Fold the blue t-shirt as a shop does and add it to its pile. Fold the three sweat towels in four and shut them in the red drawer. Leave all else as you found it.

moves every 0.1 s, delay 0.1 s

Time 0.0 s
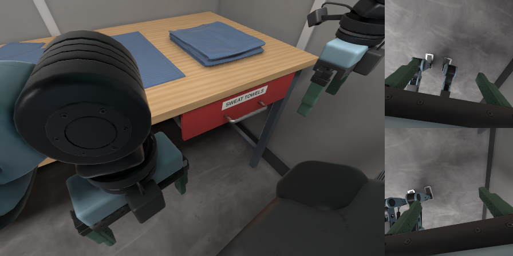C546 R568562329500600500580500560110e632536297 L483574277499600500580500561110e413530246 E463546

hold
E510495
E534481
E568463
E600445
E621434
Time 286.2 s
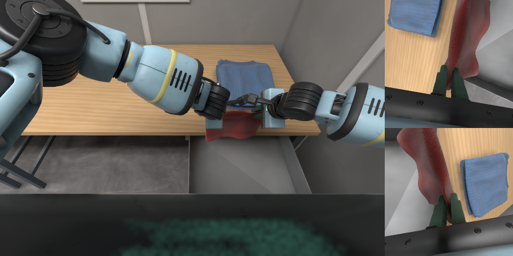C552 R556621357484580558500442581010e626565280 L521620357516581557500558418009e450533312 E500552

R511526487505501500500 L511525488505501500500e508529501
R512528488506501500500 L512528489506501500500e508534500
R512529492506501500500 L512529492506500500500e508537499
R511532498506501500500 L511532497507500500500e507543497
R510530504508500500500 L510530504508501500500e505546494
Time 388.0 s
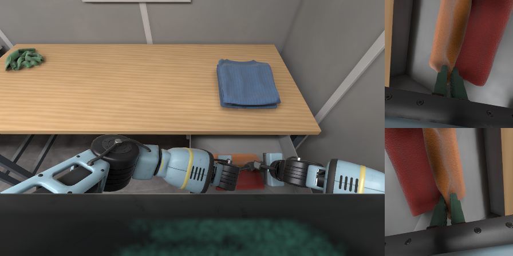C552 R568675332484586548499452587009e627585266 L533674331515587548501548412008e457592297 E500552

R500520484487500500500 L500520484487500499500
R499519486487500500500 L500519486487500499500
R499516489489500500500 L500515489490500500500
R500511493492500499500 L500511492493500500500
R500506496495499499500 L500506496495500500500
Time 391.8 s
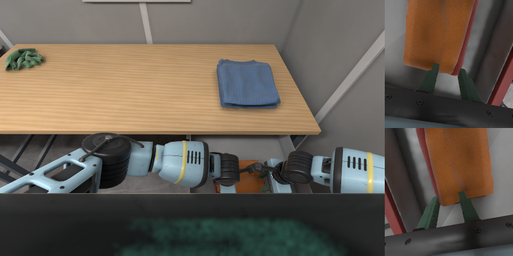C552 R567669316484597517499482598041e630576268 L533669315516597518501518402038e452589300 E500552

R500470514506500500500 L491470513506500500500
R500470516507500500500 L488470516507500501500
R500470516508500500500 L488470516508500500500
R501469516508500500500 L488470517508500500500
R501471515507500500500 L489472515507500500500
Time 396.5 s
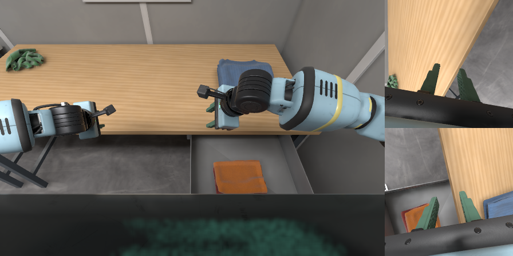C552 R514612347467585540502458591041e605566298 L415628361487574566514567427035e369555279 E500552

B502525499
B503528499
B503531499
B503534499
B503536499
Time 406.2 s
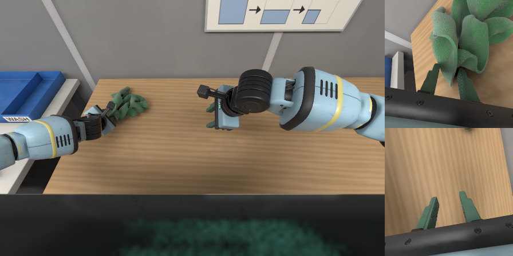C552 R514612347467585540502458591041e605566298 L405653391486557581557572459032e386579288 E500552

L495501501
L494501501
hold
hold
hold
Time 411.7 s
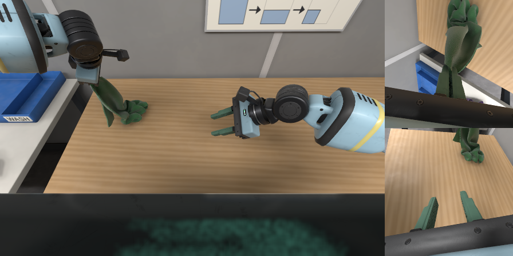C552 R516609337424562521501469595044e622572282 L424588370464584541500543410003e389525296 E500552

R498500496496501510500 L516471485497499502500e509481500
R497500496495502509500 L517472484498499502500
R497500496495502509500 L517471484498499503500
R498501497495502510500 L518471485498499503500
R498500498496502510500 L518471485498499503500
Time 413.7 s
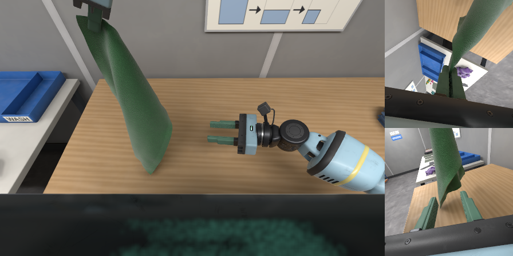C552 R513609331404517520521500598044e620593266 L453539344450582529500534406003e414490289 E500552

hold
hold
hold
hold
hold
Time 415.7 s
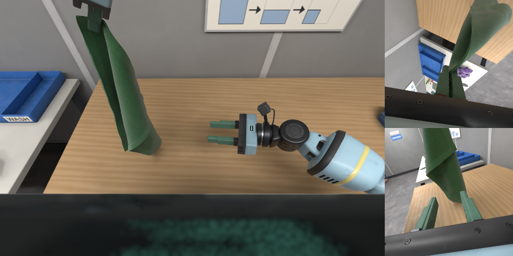C552 R513609331404517520521499598044e620593266 L453539344450581530500534406003e414490289 E500552

hold
hold
hold
hold
hold
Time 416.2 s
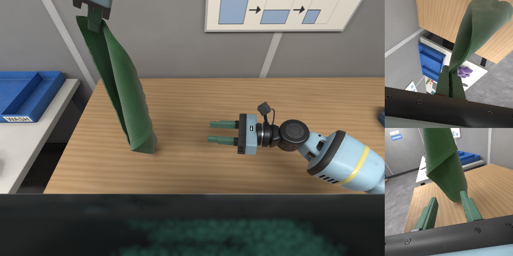C552 R513609331404517520521499598044e620593266 L453539344450581530500534406003e414490289 E500552

hold
hold
hold
hold
hold
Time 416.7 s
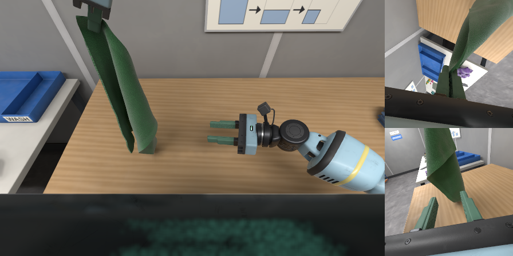C552 R513609331404517520521499598044e620593266 L453539344450581529500534406003e414490289 E500552

hold
hold
hold
hold
hold
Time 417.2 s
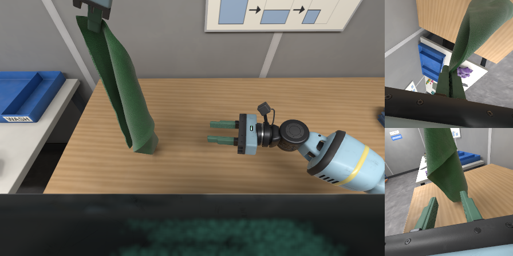C552 R513609331404517520521499598044e620593266 L453539344450581530500534406003e414490289 E500552

hold
hold
hold
hold
hold
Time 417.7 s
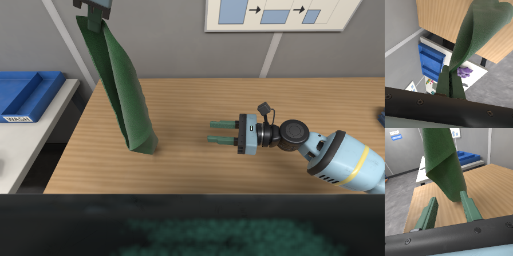C552 R513609331404517520521499598044e620593266 L453539344450581530500534406003e414490289 E500552

hold
hold
hold
hold
hold
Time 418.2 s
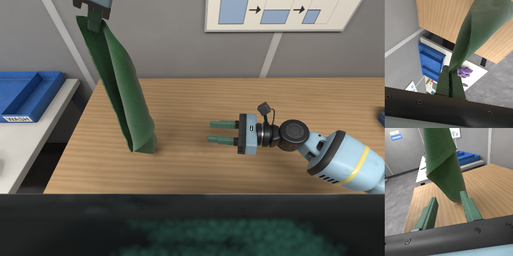C552 R513609331404517520521499598044e620593266 L453539344450581530500534406003e414490289 E500552

hold
hold
hold
hold
hold
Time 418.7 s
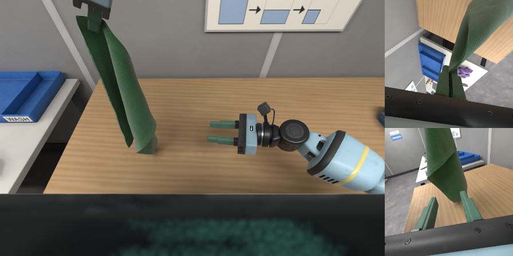C552 R513609331404517520521499598044e620593266 L453539344450581530500534406003e414490289 E500552

hold
hold
hold
hold
hold
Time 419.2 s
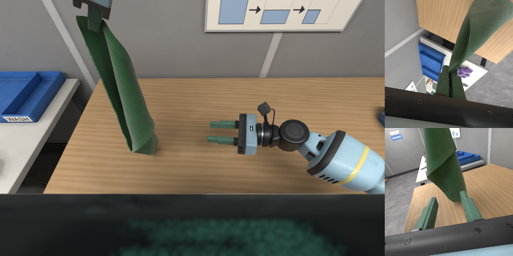C552 R513609331404517520521499598044e620593266 L453539344450581530500534406003e414490289 E500552

hold
hold
hold
hold
hold
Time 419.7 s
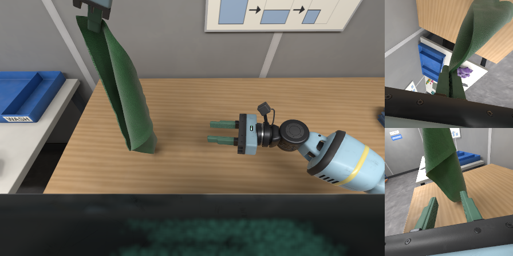C552 R513609331404517520521499598044e620593266 L453539344450581530500534406003e414490289 E500552

hold
hold
hold
hold
hold
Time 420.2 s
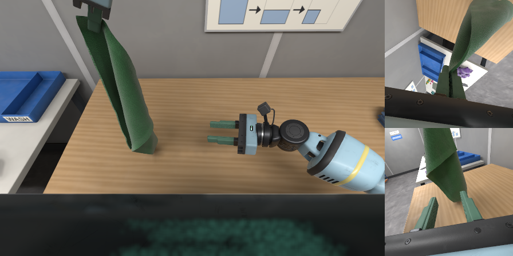C552 R513609331404517520521499598044e620593266 L453539344450581530500534406003e414490289 E500552

hold
hold
hold
hold
hold
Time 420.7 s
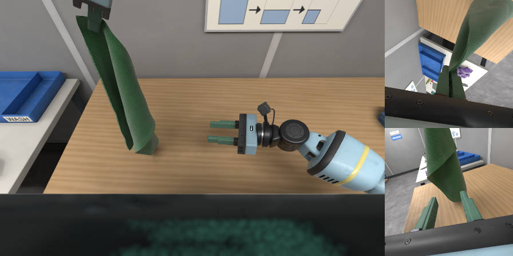C552 R513609331404517520521499598044e620593266 L453539344450581529500534406003e414490289 E500552

hold
hold
hold
hold
hold
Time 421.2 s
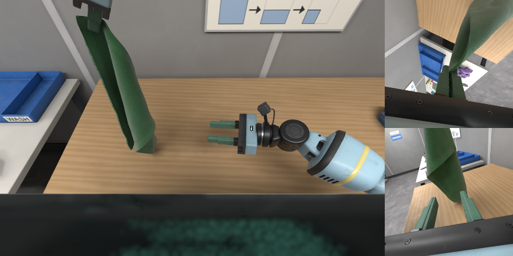C552 R513609331404517520521499598044e620593266 L453539344450581529500534406003e414490289 E500552

hold
hold
hold
hold
hold
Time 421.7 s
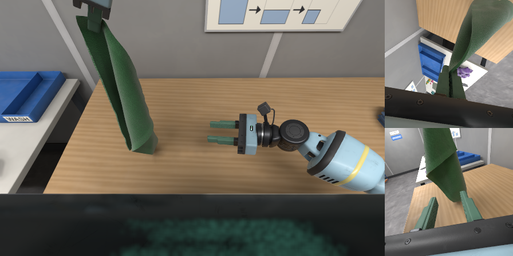C552 R513609331404517520521499598044e620593266 L453539344450581530500534406003e414490289 E500552

hold
hold
hold
hold
hold
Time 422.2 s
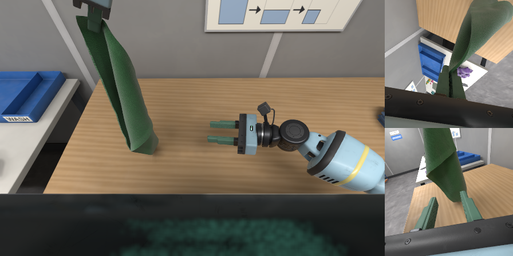C552 R513609331404517520521499598044e620593266 L453539344450581530500534406003e414490289 E500552

hold
hold
hold
hold
hold
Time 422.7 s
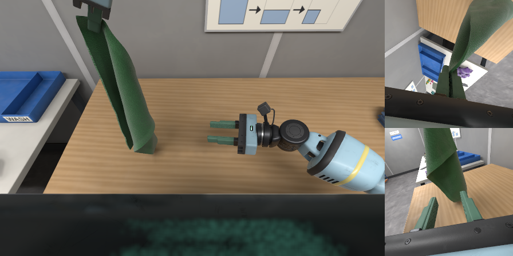C552 R513609331404517520521499598044e620593266 L453539344450581530500534406003e414490289 E500552

hold
hold
hold
hold
hold
hold
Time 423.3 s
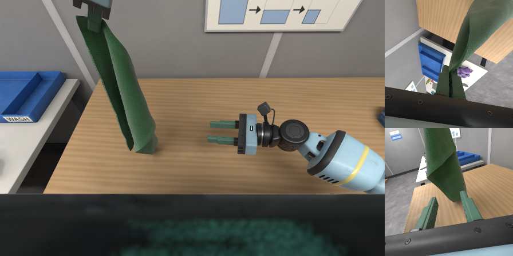C552 R513609331404517520521499598044e620593266 L453539344450581530500534406003e414490289 E500552

hold
hold
hold
hold
hold
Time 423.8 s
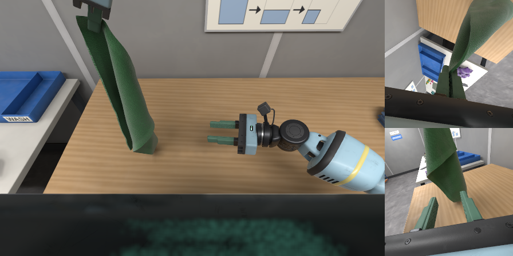C552 R513609331404517520521499598044e620593266 L453539344450581530500534406003e414490289 E500552

R499499500500499500500 L501500500500502500500
R498499501500497500500 L502500500500505500500
R497499503500495500500 L502500499500509500500
R497499504500494499500 L502500499500511500500
R496498504500493499500 L503499499500512500500
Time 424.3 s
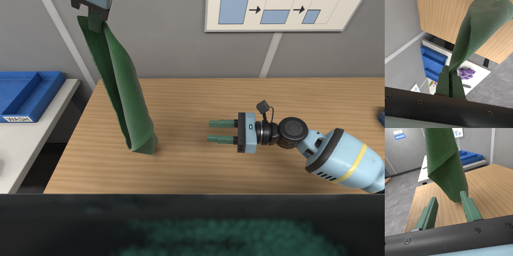C552 R512609332403517515515500599044e618594269 L453540344453581534491534406003e411491288 E500552

R497498504500493499500 L504499499500512500500
R497498504500493499500 L504500499500513500500
R497498504500493499500 L503500499500513500500e490499494
R496499503500493500500 L503500499500512500500
R497499503500493500500e492497512 L503500499500512500500
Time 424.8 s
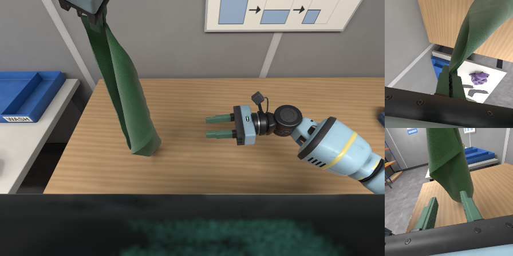C552 R510608334402519501501500600044e613593274 L455539343463581545468534412003e406491286 E500552

R497498504500493499500 L504500499500512500500
R497498505500493499500 L504500499500512500500
R497499504500494499500 L503500499500512500500
R497499503500494499500 L503500498500513500500
R497498504500493499500 L504499498500513500500
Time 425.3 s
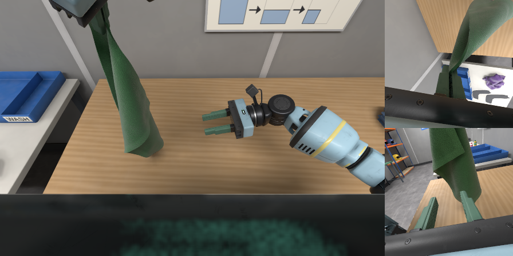C552 R509607336403521489488500599044e609592281 L457539342474581552448534421003e400493284 E500552

R496499504500493500500 L504500499500512500500
R497498504500493500500 L503500499500512499500
R497499504500493499500 L504500498500512500500
R497498504501493499500 L504500498500512500500
R497499503500493499500 L504500498500512500500
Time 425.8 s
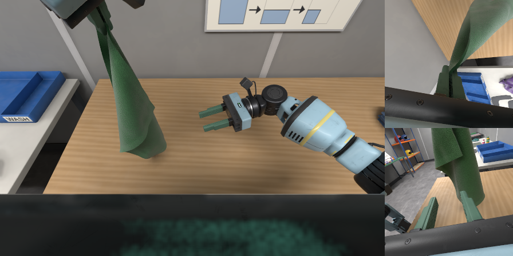C552 R507606338405521477476500597044e602590288 L459539342485581556433534434003e395496283 E500552

R497498504500493499500 L503500498500512500500e490504495
R497498504500493499500 L504500498500512500500
R497498504500494500500 L504500498500512500500
R496500503500494500500 L503503499500512500500
R494498503501494499500 L503506499500510499500
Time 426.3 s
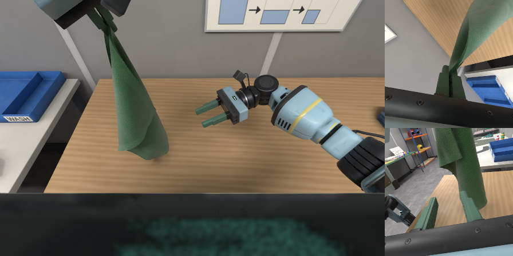C552 R505606341409522464463500593044e594588294 L461540341500581558419534452003e389499282 E500552

R492497502501494499500 L502509498500507499500
R491498502500495499500 L502511499500507500500
R492498502500495499500 L502511499500507500500
R492499502500495499500 L502512499500507500500
R491498502500495500500 L501511499500506500500
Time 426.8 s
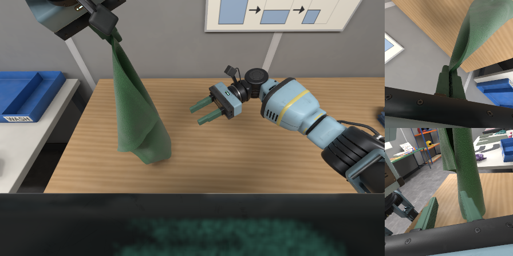C552 R501604342414524455454500589044e585585299 L462546340508581558414534463003e386504282 E500552

R492499502500496500500 L501509500500505500500
R495499502 L501507500500504500500
R498500501501499499500
hold
R500500499500500500500
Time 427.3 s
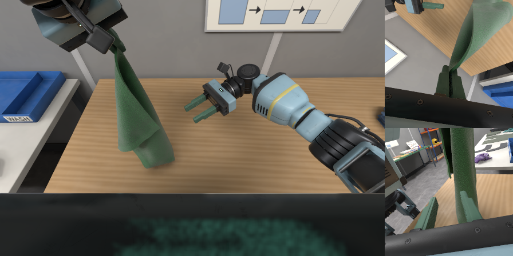C552 R498604343416525452450500587044e580583302 L463549340511581557412534468003e384506283 E500552

hold
hold
hold
L501499500
hold
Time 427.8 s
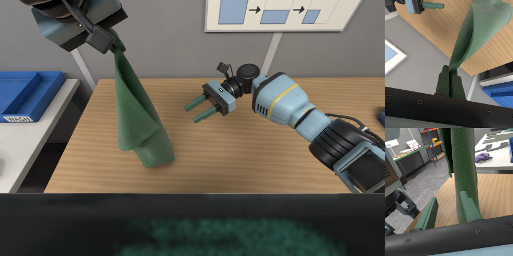C552 R498604343416524452450500587044e581583301 L463549340511581557412534468003e385506283 E500552

hold
hold
hold
hold
hold
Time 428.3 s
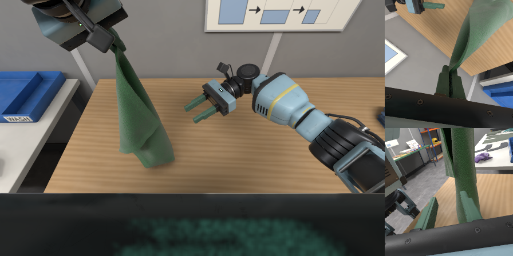C552 R498604343416524452450500587044e581583301 L463549340511581557412534468003e385506283 E500552

hold
hold
hold
hold
hold
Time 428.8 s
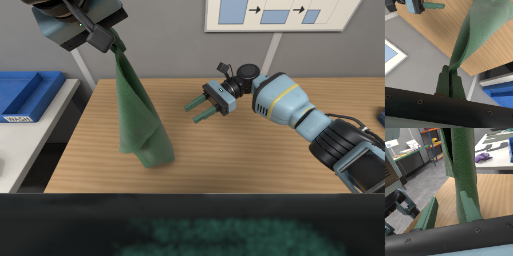C552 R498604343416524452450500587044e581583301 L463549340511581557412534468003e385506283 E500552

hold
hold
hold
hold
hold
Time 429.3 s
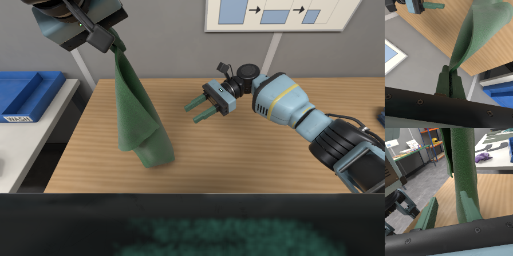C552 R498604343416524452450500587044e581583301 L463549340511581557412534468003e385506283 E500552

hold
hold
hold
hold
hold
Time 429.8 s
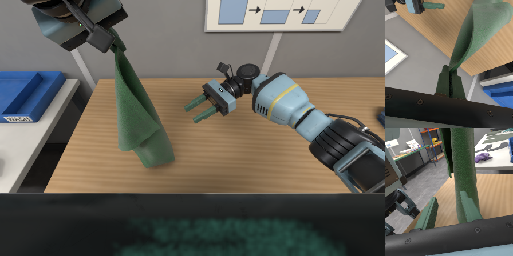C552 R498604343416524452450500587044e581583301 L463549340511581557412534468003e385506283 E500552

hold
hold
hold
hold
hold
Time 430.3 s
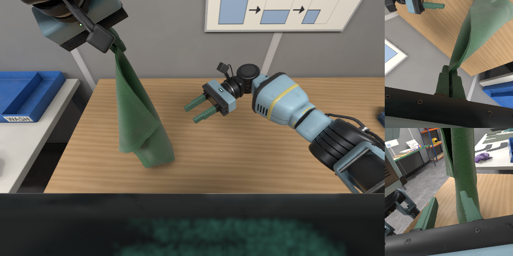C552 R498604343416524452450500587044e581583301 L463549340511581557412534468003e385506283 E500552

hold
hold
hold
hold
hold
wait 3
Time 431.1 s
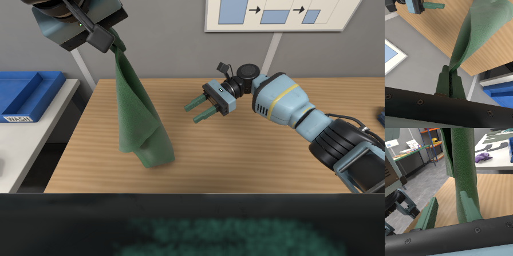C552 R498604343416524452450500587044e581583301 L463549340511581557412534468003e385506283 E500552

hold
hold
hold
hold
hold
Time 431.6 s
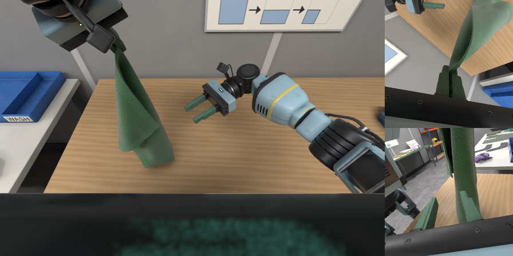C552 R498604343416524452450500587044e581583301 L463549340511581557412534468003e385506283 E500552

hold
hold
hold
hold
hold
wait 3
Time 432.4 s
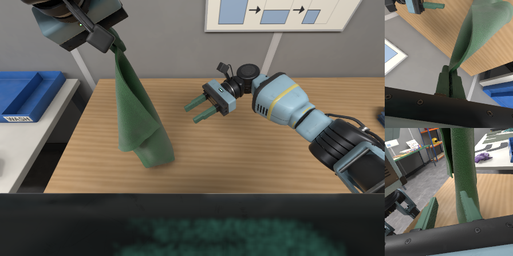C552 R498604343416524452450500587044e581583301 L463549340511581557412534468003e385506283 E500552

hold
hold
hold
hold
hold
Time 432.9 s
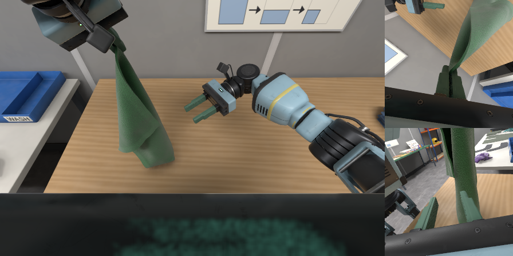C552 R498604343416524452450500587044e581583301 L463549340511581557412534468003e385506283 E500552

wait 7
R497499499500499500500 L500500499
R494498497500498500497 L501500498
R491496494500498501500 L502499498
R489496493500497501496 L503499497e503495499
R488496493500497500500 L503500497
R488495493499497500500e494496504 L503500497
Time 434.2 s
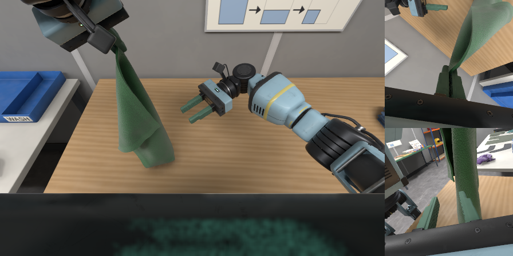C552 R494603340418524448447500585039e578583302 L464548339511581557412535468003e385504282 E500552

R487494493499497500500 L503500497
R487495493500497500496 L503500496
R488496492500496501500 L503500496
R489496493500497501500 L503500497
R490496494500498500500 L502500498
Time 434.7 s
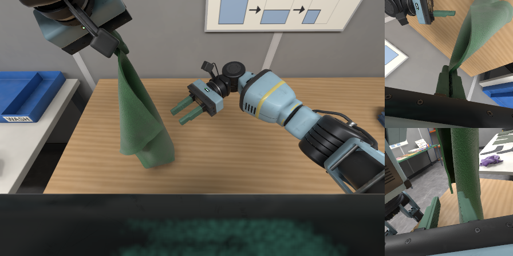C552 R487600336421523443442500581035e573582303 L465548337511581557412534468003e386504282 E500552

R493498496500498500500
R496499498 L501499499
hold
L500500500
hold
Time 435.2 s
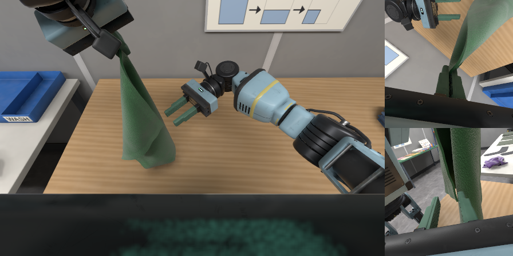C552 R485599335422523441440500580035e572582304 L466548337511581557412534468003e386503282 E500552

hold
hold
hold
hold
hold
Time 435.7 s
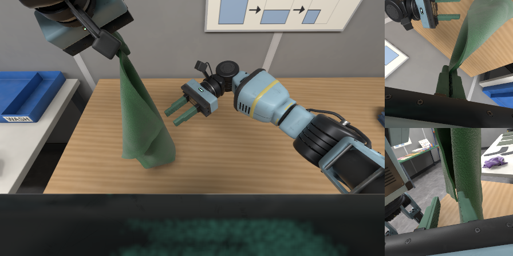C552 R485599335422523442440500580035e572582304 L466549337511581557412534468003e386504282 E500552

hold
hold
hold
hold
R496501498
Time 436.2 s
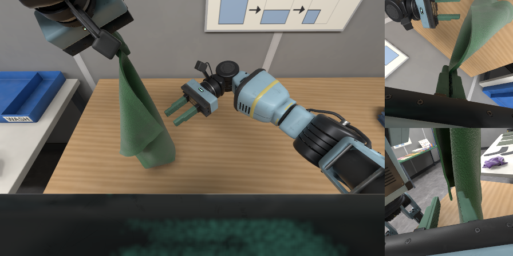C552 R485599335422523442440500580035e572582304 L466549337511581557412534468003e386504282 E500552

R492502496
R490502495
R491502496
R493502497
R495502497
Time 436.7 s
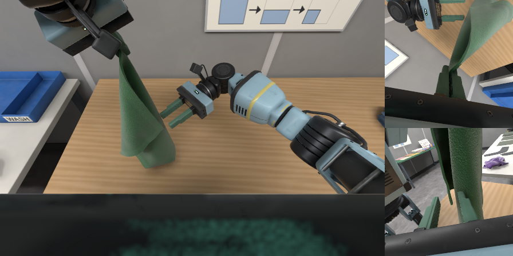C552 R481600333422523442440500580035e570583303 L466549337511581557412534468003e386504282 E500552

R496501496
R497501496
R497501497
R497501496
R496501495
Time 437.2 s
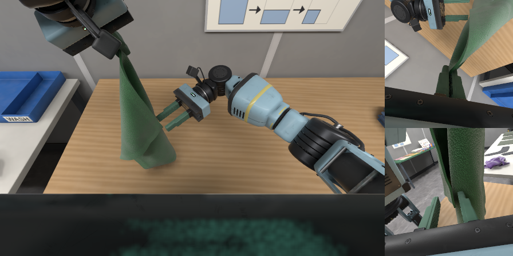C552 R479601331422523442440500580035e570584303 L466549337511581557412534468003e386503282 E500552

R497501494
R497501493
R497502493
R497502494
R497502494
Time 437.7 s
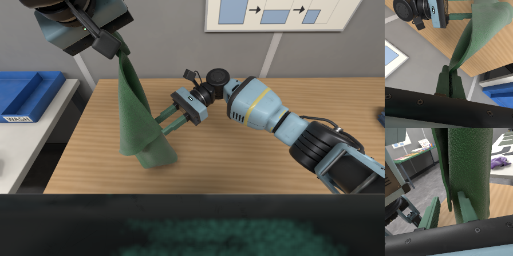C552 R477602328422523442440500580035e570586302 L466549337511581557412534468003e386504282 E500552

R498501496
Re502498501
hold
hold
hold
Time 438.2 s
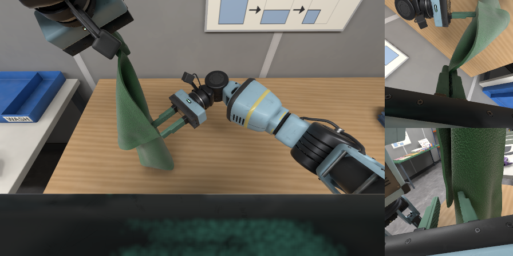C552 R476602326422523442440500580035e571586302 L466549337511581557412534468003e386504282 E500552

hold
hold
hold
hold
hold
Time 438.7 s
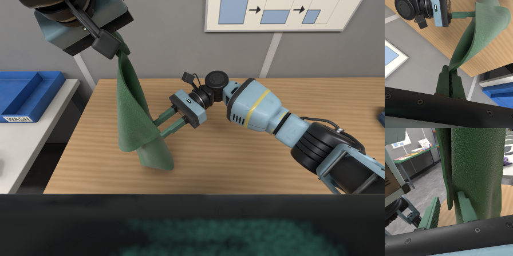C552 R476602326422523442440500580035e571586302 L466549337511581557412534468003e386504282 E500552

hold
hold
R500496499
R500492497
R500491497
